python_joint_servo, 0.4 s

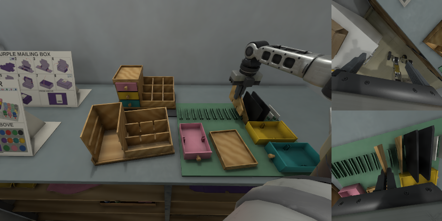R joints 79 78 -83 65 89 -86 17, 404 -598 970, 0 -1 -100, -50 -86 1, 4. L joints 105 67 -80 102 102 -112 38, 401 339 1158, 0 0 -100, 0 -100 0, 110. Torso joints 461. Base. Head -30 41. Camera 113 -42 1342, 65 -37 -66, -49 -87 0
right.servo_j([1.372, 1.363, -1.441, 1.133, 1.549, -1.496, 0.294])
right.gripper.move(0.004)
left.servo_j([1.835, 1.163, -1.390, 1.778, 1.773, -1.960, 0.667])
left.gripper.move(0.110)
torso.move(0.461)
base.move(0.000, 0.000, 0.000)
head.move(-0.517, 0.718)

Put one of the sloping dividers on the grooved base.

right.servo_j([1.421, 1.362, -1.370, 1.476, 1.526, -1.628, 0.636])
right.gripper.move(0.000)
